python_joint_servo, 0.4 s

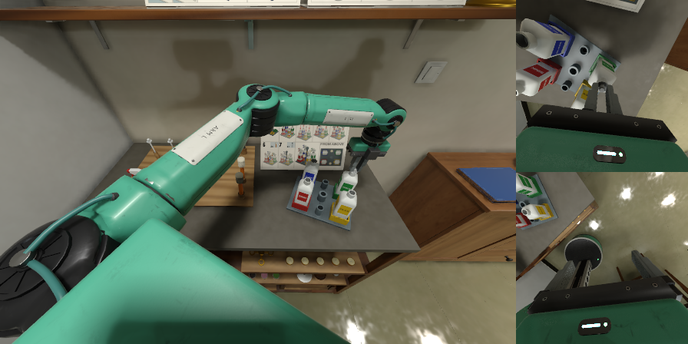R joints -9 129 26 112 131 -87 33, 452 -368 1293, 0 0 -100, 0 -100 0, 110. L joints 96 1 -101 58 -79 84 -96, 697 -56 1040, 0 0 -100, 48 -88 -1, 16. Torso joints 695. Base. Head 29 46. Camera 126 37 1487, 61 34 -72, 49 -87 0
right.servo_j([-0.151, 2.258, 0.447, 1.951, 2.285, -1.517, 0.573])
right.gripper.move(0.110)
left.servo_j([1.668, 0.017, -1.771, 1.006, -1.382, 1.459, -1.676])
left.gripper.move(0.016)
torso.move(0.695)
base.move(0.000, 0.000, 0.000)
head.move(0.508, 0.799)

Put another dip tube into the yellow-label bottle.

left.servo_j([1.679, 0.015, -1.764, 1.003, -1.376, 1.471, -1.677])
left.gripper.move(0.029)
